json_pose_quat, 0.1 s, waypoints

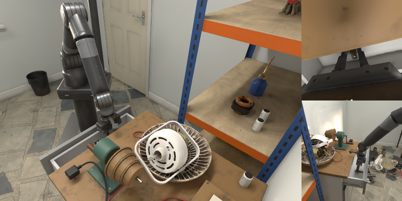R 552 298 803, 10 10 -99, 71 -71 0, 34. Camera 1216 430 1533, -80 6 -60, 5 100 4
{"arm": {"position": [0.552, 0.298, 0.803], "rotation": [0.029, -0.922, -0.380, -0.065], "gripper": 0.034}}

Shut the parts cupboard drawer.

{"arm": {"position": [0.551, 0.296, 0.854]}}
